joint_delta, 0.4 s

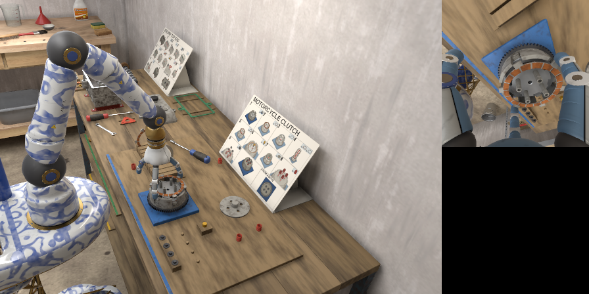R joints -5 14 -7 130 -2 35 66, 400 -25 103, 2 -5 -100, 40 -91 6, 142, tips 0 -94 139, 69 38 147, -70 38 146. Torso joints 534. Base. Camera -36 -923 919, 51 66 -56, 82 -57 7

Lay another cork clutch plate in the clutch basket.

R491529497515487452518495t500499500i491498503m509498503 B500500500
